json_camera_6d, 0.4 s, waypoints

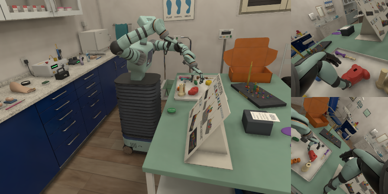R 182 -285 1154, 8 90 44, 96 6 -28, 81, tips 13 -10 103, 18 89 104, 3 90 105. L 381 -115 1335, -18 98 12, -78 -22 58, 55, tips 13 -5 105, 18 -73 105, 3 -73 105. Base. Camera 600, -8 -90 -44
{"right": {"position": [0.182, -0.285, 1.154], "rotation": [0.274, -0.441, 0.855, 0.959, 0.055, -0.279], "gripper": 0.081, "thumb": [0.013, -0.010, 0.103], "index": [0.018, 0.089, 0.104], "middle": [0.003, 0.090, 0.105]}, "left": {"position": [0.381, -0.115, 1.335], "rotation": [-0.597, -0.010, -0.802, -0.782, -0.216, 0.584], "gripper": 0.055, "thumb": [0.013, -0.005, 0.105], "index": [0.018, -0.073, 0.105], "middle": [0.003, -0.073, 0.105]}, "base": [0.000, 0.000, 0.000]}

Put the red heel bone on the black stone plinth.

{"right": {"position": [0.181, -0.285, 1.154], "rotation": [0.274, -0.440, 0.855, 0.959, 0.055, -0.279], "gripper": 0.081, "thumb": [0.013, -0.010, 0.103], "index": [0.018, 0.089, 0.104], "middle": [0.003, 0.090, 0.105]}, "left": {"position": [0.371, -0.055, 1.342], "rotation": [-0.598, -0.015, -0.801, -0.781, -0.211, 0.587], "gripper": 0.055, "thumb": [0.013, -0.005, 0.105], "index": [0.018, -0.073, 0.105], "middle": [0.003, -0.073, 0.105]}, "base": [0.000, 0.000, 0.000]}
